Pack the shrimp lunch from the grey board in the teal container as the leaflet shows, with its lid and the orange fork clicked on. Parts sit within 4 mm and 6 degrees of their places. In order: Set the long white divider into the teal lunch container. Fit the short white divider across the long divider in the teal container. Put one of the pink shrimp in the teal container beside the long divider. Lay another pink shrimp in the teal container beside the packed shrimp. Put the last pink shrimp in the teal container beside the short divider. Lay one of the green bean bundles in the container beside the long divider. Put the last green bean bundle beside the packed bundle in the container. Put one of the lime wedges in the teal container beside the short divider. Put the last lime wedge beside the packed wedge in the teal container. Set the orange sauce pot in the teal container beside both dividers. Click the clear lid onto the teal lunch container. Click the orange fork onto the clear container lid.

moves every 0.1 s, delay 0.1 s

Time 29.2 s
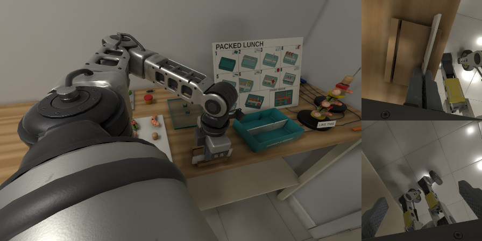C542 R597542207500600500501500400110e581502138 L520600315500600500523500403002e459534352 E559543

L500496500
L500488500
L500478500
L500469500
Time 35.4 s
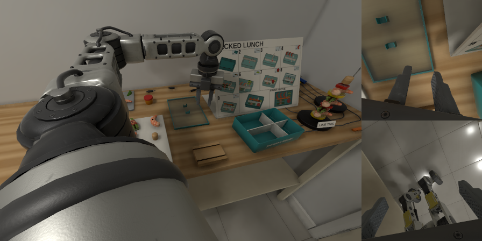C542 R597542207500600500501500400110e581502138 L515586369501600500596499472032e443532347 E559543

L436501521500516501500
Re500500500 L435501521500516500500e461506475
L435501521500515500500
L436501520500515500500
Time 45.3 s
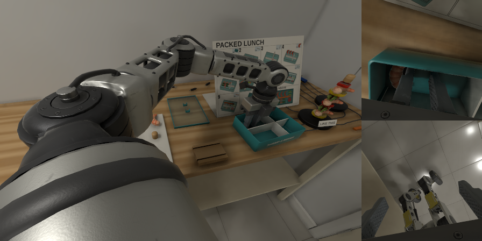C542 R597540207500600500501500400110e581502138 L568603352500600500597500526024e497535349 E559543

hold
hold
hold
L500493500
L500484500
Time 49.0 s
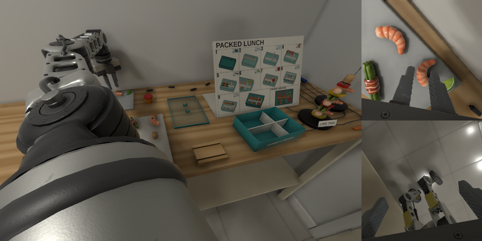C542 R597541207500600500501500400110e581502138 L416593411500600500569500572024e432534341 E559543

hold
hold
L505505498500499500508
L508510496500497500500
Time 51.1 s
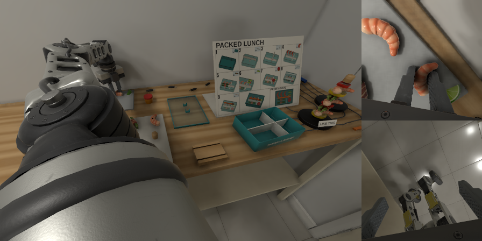C542 R597541207500600500501500400110e581502138 L418602410500600500568500574021e431535340 E559543

L500493500
L500481500
L507473496500501500500
L520471489500502500500
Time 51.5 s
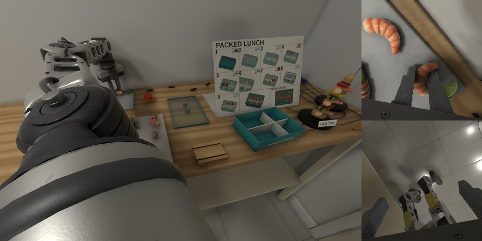C542 R597541207500600500501500400110e581502138 L418598410500600500567500574021e430535339 E559543

L530473482500503500500e477504481
L541483476500504500500
L550494472500505500500
L555499468499506500500
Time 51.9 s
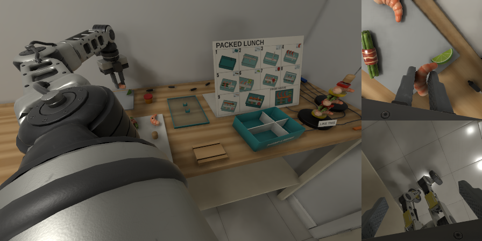C542 R597540207500600500501500400110e581502138 L430587403500600501571499571021e421536332 E559543

L558500466499506499500
L560501466499506499500
L560502466499506499500e503503503
L561501467499506499500e508501509
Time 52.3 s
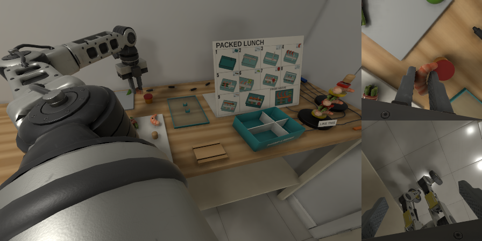C542 R597540207500600500501500400110e581502138 L458587388499600501577500564021e417537328 E559543

L562501469499506499500e514498515
L563501471499506500500e520497520
L563501473499506499500
L563500475499507499500
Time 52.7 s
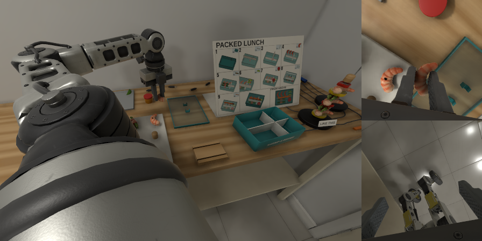C542 R597540207500600500501500400110e581502138 L480587376500600501582500558021e423536333 E559543

L563500476499507500500
L564500478500506500500
L565500480500506499500
L565500483500506499500
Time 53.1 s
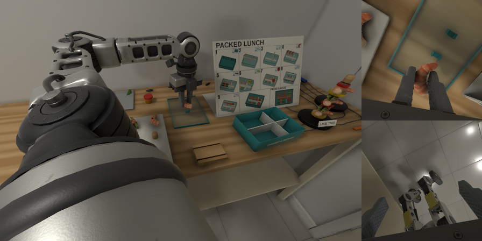C542 R597541207500600500501500400110e581502138 L508587366500600500587500549021e439532345 E559543

L565499485500506499500
L565500485500506500500
L566500485500506500500e564493507
L566500486500506499500e564493501
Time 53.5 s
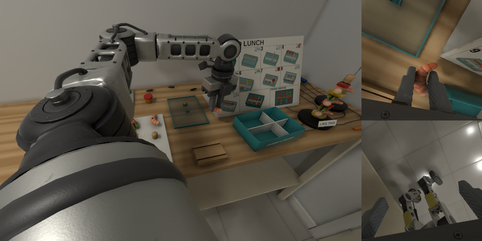C542 R597541207500600500501500400110e581502138 L539587358500600500591500540021e471529353 E559543

L563499486500506499500e563494495
L553499488500505499500
L541499491500504499500
L526500495
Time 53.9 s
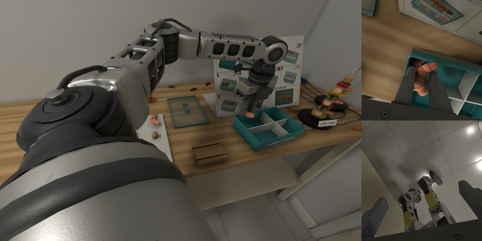C542 R597540207500600500501500400110e581502138 L564586352500600500594500533021e494527350 E559543

L514500498
L506500499
hold
L500500500500501500500
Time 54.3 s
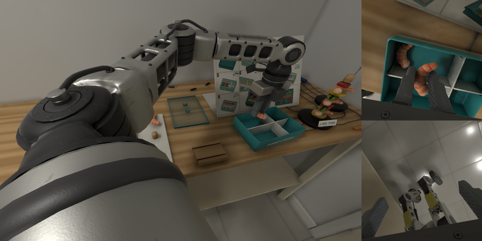C542 R597540207500600500501500400110e581502138 L570586351500600500595500532021e498527349 E559543

hold
hold
Re501496499 L499506503500498500500e499499500
L498513504500497500500
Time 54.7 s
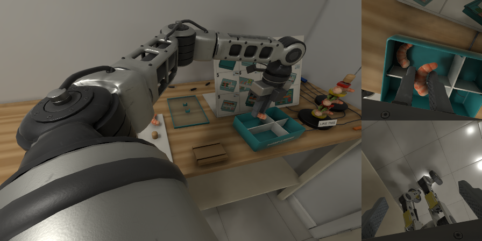C542 R597541207500600500501500400110e581501138 L570587351500600500595500532021e498528349 E559543

L498522503
L499528501500499500500
L500527501
L500524500
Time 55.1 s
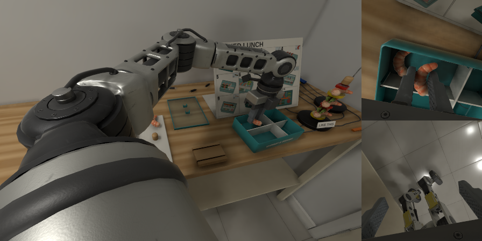C542 R597542206500600500501500400110e581503138 L569597352500600500594500534021e498532349 E559543

L500517500
L500510500
L500504500
hold
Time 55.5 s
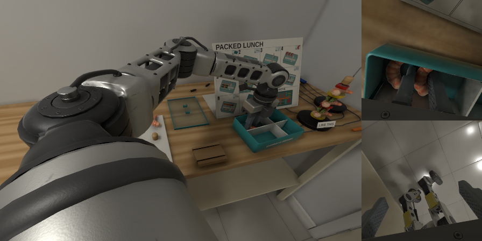C542 R597542207500600500501500400110e581502138 L569605352500600500594500534021e498536349 E559543

hold
L500500500500500500503
hold
L500496500
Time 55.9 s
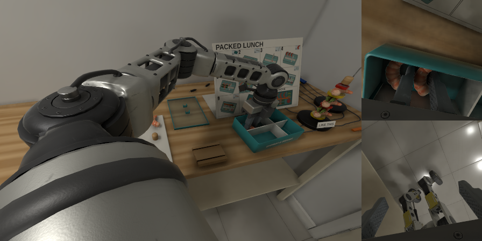C542 R597542207500600500501500400110e581502138 L569605352500600500594500534024e498536349 E559543

L500488500
L500476500
Re500500501 L500464500e497482501
L500457500e499478500
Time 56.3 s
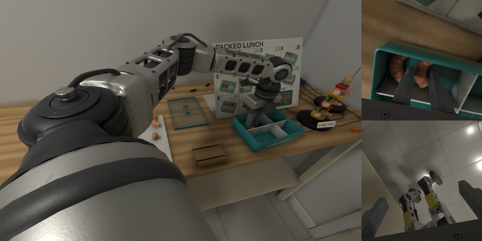C542 R597542207500600500501500400110e581502138 L569598352500600500594500534024e498534349 E559543

L500456500
L499462500
L500471500
L500482500
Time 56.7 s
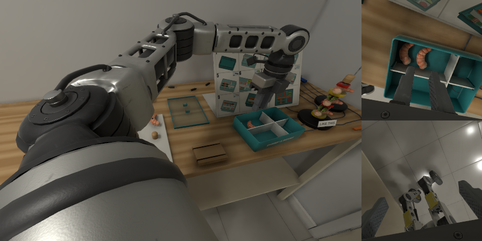C542 R597541207500600500501500400110e581502138 L569578352501600500594499534024e497523349 E559543

L500489500
L500495500
L500498500
hold
